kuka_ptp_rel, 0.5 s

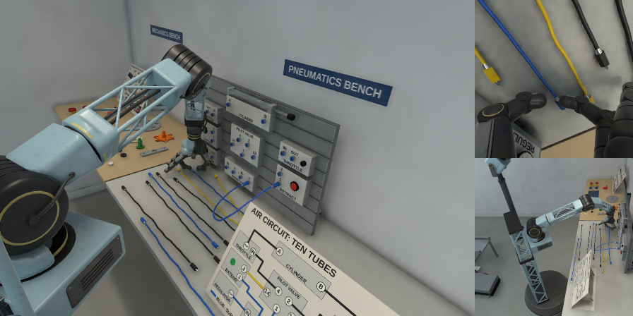R joints 13 71 31 70 -37 44 -86, 897 68 19, 6 6 -100, -35 93 4, 20, tips 0 -24 157, 30 123 159, 0 19 158, -30 120 161. Torso joints 602. Base. Camera -202 -471 769, 84 25 -49, 31 -95 5

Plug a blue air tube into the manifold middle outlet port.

PTP_REL {A1 -0.13, A2 1.13, A3 -0.26, A4 -0.40, A5 -0.43, A6 -0.99, A7 -0.67}
GRIP(23.1)
SET_thumb({thumb_x 0.0, thumb_y -1.4, thumb_z 1.2})
SET_index({index_x 0.0, index_y 2.5, index_z -2.2})
SET_middle({middle_x 0.0, middle_y 3.2, middle_z 2.4})
SET_ring({ring_x 0.0, ring_y 2.1, ring_z -1.8})
